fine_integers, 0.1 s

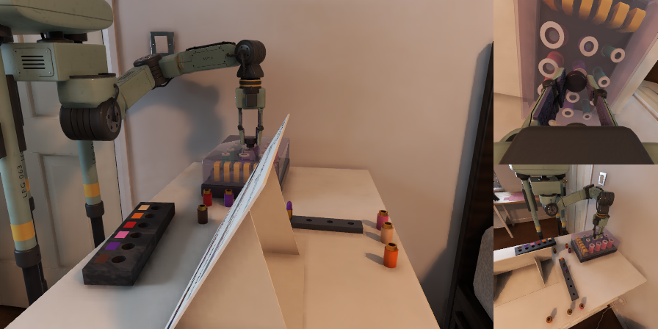R 578 248 138, 0 0 -100, -97 -24 0, 34. Base. Camera 765 -825 377, -17 94 -28, 98 18 -1
57772,24798,13784,24713,-19331,-10,3412,0,0,0

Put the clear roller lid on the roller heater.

57761,24796,13479,24716,-19321,-6,4533,-3,-2,-1
